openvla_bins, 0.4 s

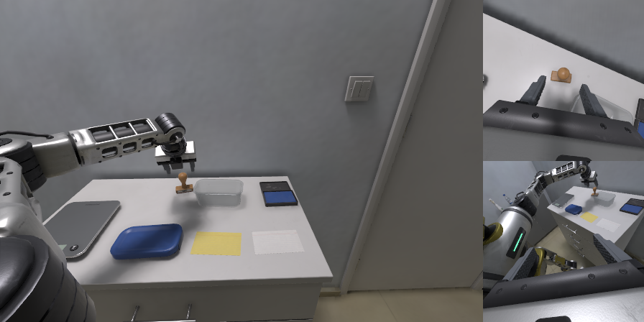R 235 66 92, -79 23 57, 52 -25 82, 110. L -203 25 697, -12 51 85, 98 -10 19, 66. Camera 442, 0 -90 -44

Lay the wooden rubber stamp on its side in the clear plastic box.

128 128 128 128 128 128 255 128 129 131 127 125 129 153
